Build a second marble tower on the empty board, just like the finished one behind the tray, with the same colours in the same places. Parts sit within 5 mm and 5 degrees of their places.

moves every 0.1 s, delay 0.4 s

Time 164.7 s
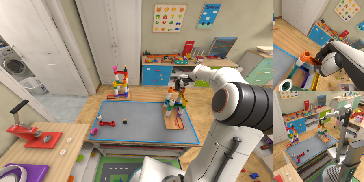C543 R593644404500600500505500600017t522547676i533586678m509586677r486560579l469560572e562548279

hold
hold
Rt500506499i500497499m499497500
R500502498499500501500t500501500i500499500m500499500
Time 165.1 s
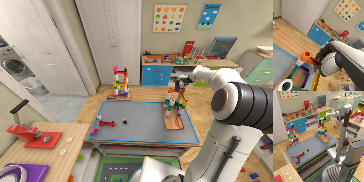C543 R593646404500600501505499600017t522547676i533586678m509586677r486560579l469560572e562548280

R500501498t500499500i500501500m500501500
Rt500499500i500502500m501502500
Rt500498500i500503500m500503500
Rt500498500i500503500m500503500
R500499499t500494500i500506500m500505500r500498503l500499502
R500497499m500505500r500498508l501497508
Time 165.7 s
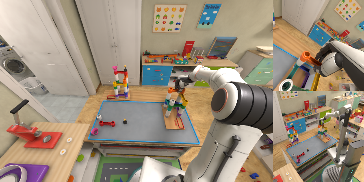C543 R593646404499600500505500600020t521546676i533587678m509587677r486560579l469560572e562548280

R500492499i500504500r500498507l501498505
R498487499t500498500i500502500l501498508
R489480500t500493500i500507500m500507500r500500503l501499506
R478476501t500491500i500508500m500508500
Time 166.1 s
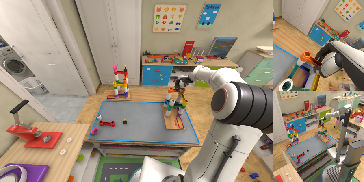C543 R593645404499600500505501600029t521542676i533592678m509592677r486559581l469559573e562548280

R464480502500500499500r500500503
R454489504r500500503l500499501
R449497504r500500503
R449501504r500500503l500500501
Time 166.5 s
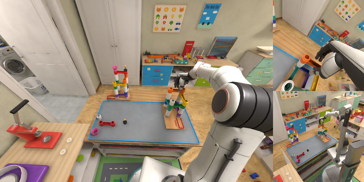C543 R590639404499600500505500600040t521536676i533598678m509598677r486558588l470556582e561547278

R448504502
R448507500r500499502
R449510497
R450512495
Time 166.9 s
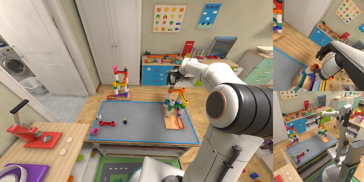C543 R570634406500600500505500600050t521531676i533602678m509602678r486558592l469555584e555545275

R450513494
R452515493
R452516491
R453517489
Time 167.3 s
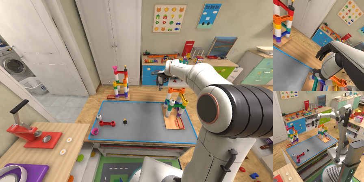C543 R547638406500600500505500600050t521530676i533602678m509602678r486557594l469556585e549544274

R454518488
R454519488
R454520487
R453521486500499500500
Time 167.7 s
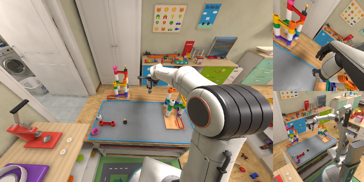C543 R525644403500600500505500600050t521530676i533602678m509602678r486557594l469556585e543544274

R454520487
R455520487
R454520487
R453520487
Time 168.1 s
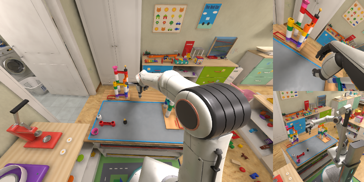C543 R504653398500600499505501600050t521530676i533602678m509602678r486557594l469556585e537545275

R454519487
R455520487
R455521486
R455520487
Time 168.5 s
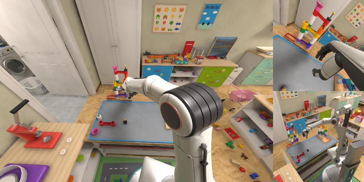C543 R484662392501600499504501600050t521530676i533602678m509602678r486557594l469556585e529548278

R454519487
R454519487
R454520487
R455520487
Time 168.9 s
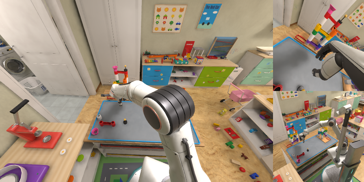C543 R463670387501600499504501600050t521530676i533602678m509602678r486557594l469556585e519552282

R455520487501499501500
R456520487
R455520487
R454520487
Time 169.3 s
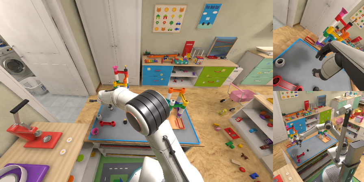C543 R443679381501600499504501600050t521530676i533602678m509602678r486557594l469556585e508560284

R460517488
R467514490
R477510493
R484507496
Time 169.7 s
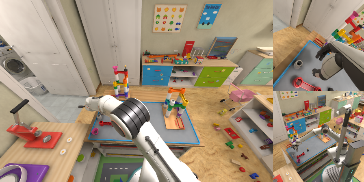C543 R422688376501600500503500600050t521530676i533602678m509602678r486557594l469556585e496570286

R492504497
hold
hold
hold
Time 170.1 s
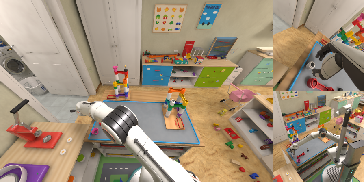C543 R409694372501600500503500600050t521530676i533602678m509602678r486557594l469556585e487580286

hold
hold
R501500500
hold
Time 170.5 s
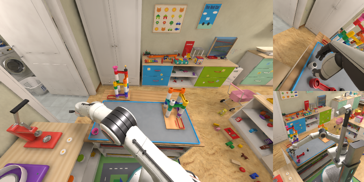C543 R408694372500600500503500600050t521530676i533602678m509602678r486557594l469556585e485581286

R501500500
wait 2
R501507499
R502515499
R502520499
R501520499t500502500i500497500m500498500
R501518499t500507500i500492500m500492500
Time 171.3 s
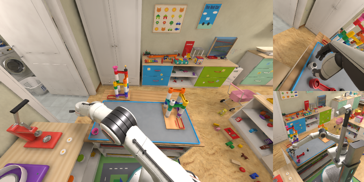C543 R408694372500600500503500600050t521530676i533602678m509602678r486557594l469556585e486581286

R500513499t500511500i500488500m500489500
R501508500t500510500i500495500m500490500
R501504500t500502500i500495500m500495500
Ri500498500m499500500
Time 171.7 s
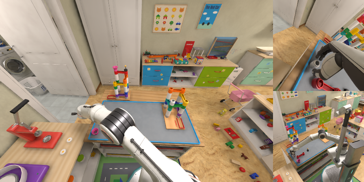C543 R408703372501600500503500600048t521531676i533601678m509601678r486557594l469556585e484585287

Rt501504499i500496499m499499499r500501497l501500498
Rt501510498i499496499m500497499r500500496l501501496
Rt501508498i499497499m500498499r500500496
Rt501505499i500498499r500500496l501501496
Rt501505499i500497499m500498499r500500496l501501497
